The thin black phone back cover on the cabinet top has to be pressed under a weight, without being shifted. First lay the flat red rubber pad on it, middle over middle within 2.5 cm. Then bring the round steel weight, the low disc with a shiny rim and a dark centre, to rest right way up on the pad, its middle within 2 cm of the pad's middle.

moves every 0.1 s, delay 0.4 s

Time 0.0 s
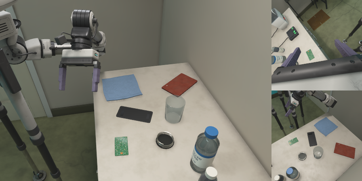C540 R451610376494572431404515525110e449628484

hold
R506502504500496500500
R515505510501490501500
R527509518502483501500
R536513524503477502500
R542515529503473502500e487502523
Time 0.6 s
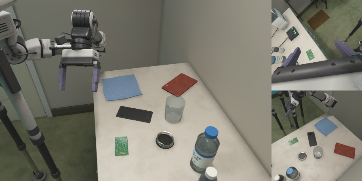C540 R451610376494572431404515525110e449628484

R544515531503471502500e487502522
R544516532503470502500e488501519
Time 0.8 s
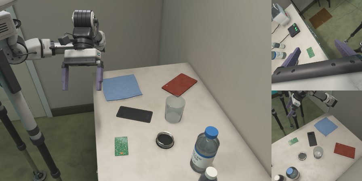C540 R455611379499573431402514517110e448628486

R544516533503470502500e489498517
R544516533502470503500e491498513
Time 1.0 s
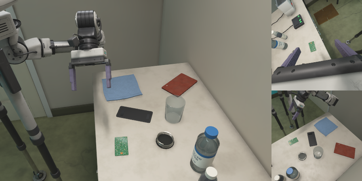C540 R463614384510574434401513500110e445628491

R544516533502471503500e493497511
R544516533502471503500e496498506
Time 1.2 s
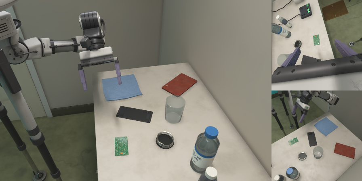C540 R472617390522576438403512480110e443629495

R543516533502470503500
R543515533501470503500
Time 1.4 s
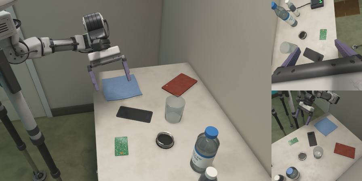C540 R481621397532577445409510461110e440628499

R542516533501470503500
R541515534501470503500
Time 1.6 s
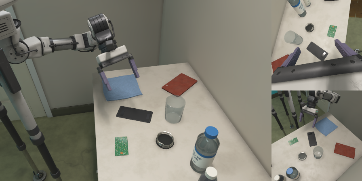C540 R490624404541579453418509443110e439628501

R541515533500471503500
R541516533500471503500e507498491
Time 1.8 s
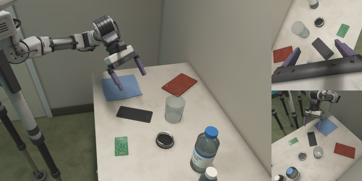C540 R499627410547580464432507427110e438628502

R540516533499470503500e509498488
R539516533499470504500e510497486
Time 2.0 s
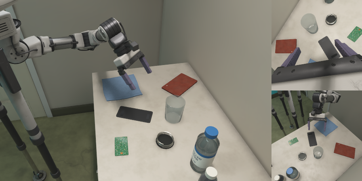C540 R507631417552581474448506415110e438627502

R539515533499471503500
R539516532499471503500
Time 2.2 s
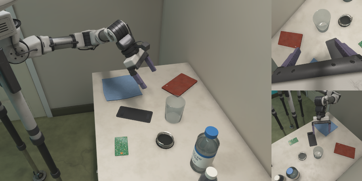C540 R516634424554583485466505406110e439625501

R538518532499470503500
R537520531498470503500
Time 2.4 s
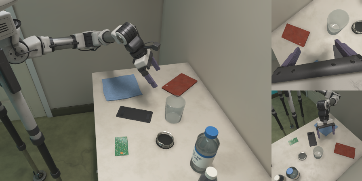C540 R524637431554584496487504401110e441625499

R536521531498471502500
R533524528498472501500
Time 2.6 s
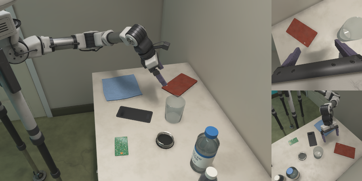C540 R532640438552585506507503400110e443624496

R529527525498473501500
R521527519498477501500
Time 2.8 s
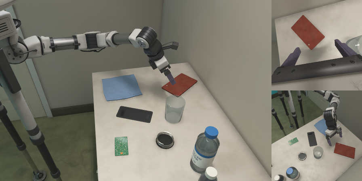C540 R539644444547587515528502404110e446623492

R513523513498483501500
R506515506499490500500
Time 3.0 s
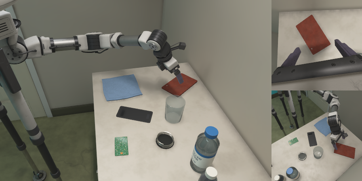C540 R547648451542588523547501412110e449621487

R502507502
hold
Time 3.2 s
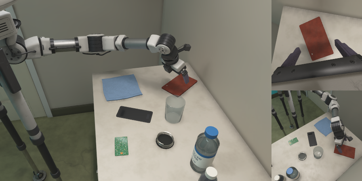C540 R552654456536589529562501422110e451621480

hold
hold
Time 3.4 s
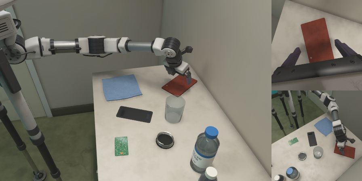C540 R554658458532589531570500429110e453621475

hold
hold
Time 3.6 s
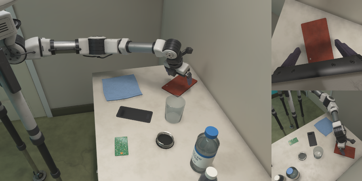C540 R554659458531589532572500430110e454621474

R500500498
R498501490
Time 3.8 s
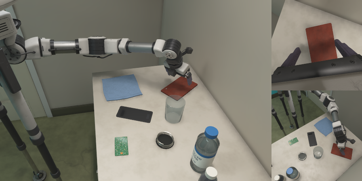C540 R554659458532589532572500430110e454621474

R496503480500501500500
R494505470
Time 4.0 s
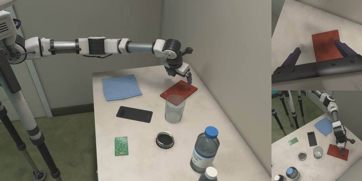C540 R554659458532589532572500430110e453621474

R494506467500502501500
R497510474
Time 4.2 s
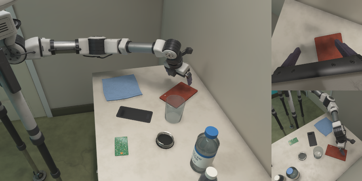C540 R554659458532589532572500430110e454621474

R501513485500501500500
R503515496
